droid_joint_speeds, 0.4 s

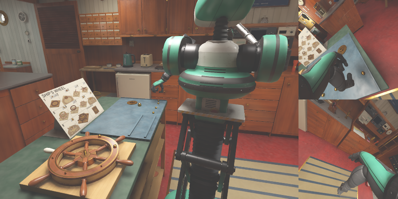R joints 91 0 -46 62 36 -101 41, 596 13 471, 0 0 -100, 100 0 0, 96, tips 15 -12 123, 21 106 124, 4 106 125, -13 107 122, -28 104 102. L joints 106 -3 147 76 -6 37 -78, 470 493 91, -1 0 -100, 27 -96 0, 13, tips 17 -27 106, 17 -67 108, 6 -43 74, -10 -40 66, -22 -39 60. Torso joints 374. Base. Camera -876 -70 558, 85 40 -34, 42 -91 -2

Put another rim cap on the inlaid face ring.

[0.00, 0.00, 0.00, 0.00, 0.00, 0.00, 0.00, 0.00, 0.000, 0.000, 0.000, 0.000, 0.000, 0.000, 0.000, 0.000, 0.000, 0.000, 0.000, 0.000, 0.000, 0.000, 0.000, -0.34, 0.07, 0.01, -0.39, 0.00, -0.01, 0.03, 0.86, 0.000, 0.000, 0.000, 0.000, 0.000, 0.000, 0.000, 0.000, 0.000, 0.000, 0.000, 0.000, 0.000, 0.000, 0.000, 0.000, 0.000, 0.000, 0.000]
